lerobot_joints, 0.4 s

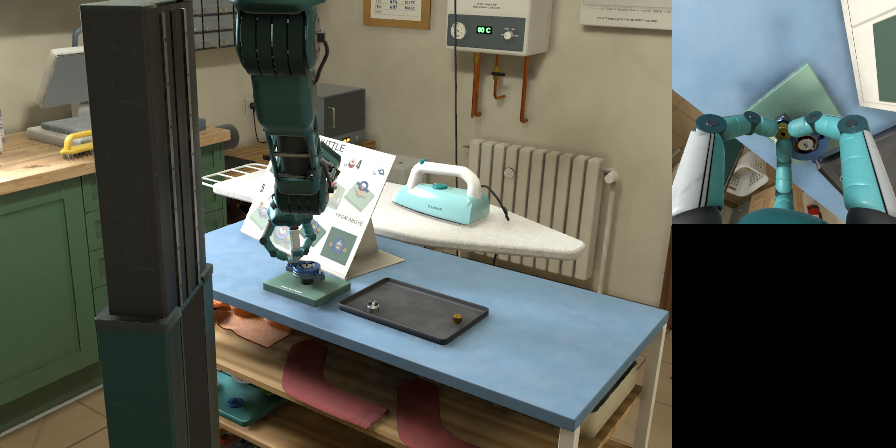R joints -92 30 63 39 -87 100, -1 476 60, 1 0 -100, 99 -14 1, 14, tips 0 -16 135, 13 7 136, -13 7 135. Torso joints 811. Base. Camera 307 -1081 691, -13 94 -32, 99 14 1
{"j1.pos": -91.5, "j2.pos": 30.4, "j3.pos": 63.2, "j4.pos": 39.1, "j5.pos": -86.7, "j6.pos": 99.7, "grip.pos": 9, "thumb_x.pos": 0.0, "thumb_y.pos": -16.2, "thumb_z.pos": 135.1, "index_x.pos": 12.5, "index_y.pos": 7.2, "index_z.pos": 135.5, "middle_x.pos": -12.6, "middle_y.pos": 7.3, "middle_z.pos": 134.7, "t1.pos": 811.5, "forward.pos": 0.0, "left.pos": 0.0, "turn_left.pos": 0.0}

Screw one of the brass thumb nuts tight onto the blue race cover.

{"j1.pos": -96.1, "j2.pos": 21.0, "j3.pos": 79.1, "j4.pos": 17.8, "j5.pos": -64.2, "j6.pos": 152.2, "grip.pos": 0, "thumb_x.pos": 0.0, "thumb_y.pos": -5.7, "thumb_z.pos": 128.1, "index_x.pos": -2.5, "index_y.pos": -1.3, "index_z.pos": 123.0, "middle_x.pos": 0.9, "middle_y.pos": -0.7, "middle_z.pos": 123.8, "t1.pos": 811.6, "forward.pos": -0.1, "left.pos": 0.0, "turn_left.pos": 0.0}
